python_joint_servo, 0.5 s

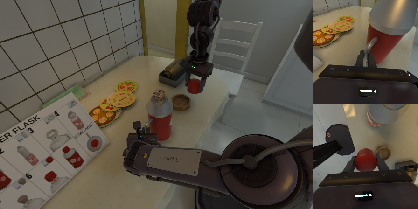R joints 92 42 -115 116 -67 -9 -78, 386 -160 255, 1 1 -100, 86 -51 0, 59. L joints 49 18 -83 37 -31 41 -155, 570 16 127, 13 -87 -47, -99 -14 0, 11. Torso joints 909. Base. Camera 415 413 689, 17 -70 -70, -98 -20 -4
right.servo_j([1.613, 0.741, -2.016, 2.030, -1.172, -0.160, -1.358])
right.gripper.move(0.059)
left.servo_j([0.859, 0.308, -1.448, 0.643, -0.540, 0.717, -2.706])
left.gripper.move(0.011)
torso.move(0.909)
base.move(0.000, 0.000, 0.000)

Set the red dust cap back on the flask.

right.servo_j([1.942, 0.614, -2.019, 1.984, -1.240, 0.184, -1.891])
right.gripper.move(0.049)
left.servo_j([0.858, 0.306, -1.448, 0.640, -0.537, 0.719, -2.708])
left.gripper.move(0.000)
